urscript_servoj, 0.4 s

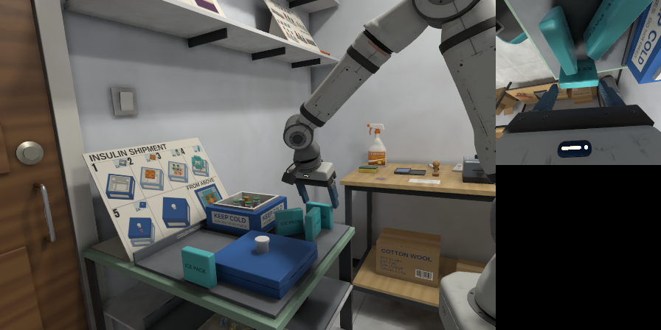R joints 19 14 120 -33 53 114, 428 -231 84, -15 -41 -90, 93 -36 0, 80. Torso joints 401. Camera 331 578 333, 35 -92 -17, -94 -34 -7
servoj([0.3363, 0.2363, 2.0879, -0.5787, 0.9174, 1.9864])
rq_move(70)
set_torso([0.401])

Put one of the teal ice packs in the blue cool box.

servoj([0.3363, 0.2295, 2.0805, -0.5735, 0.9291, 1.9774])
rq_move(103)
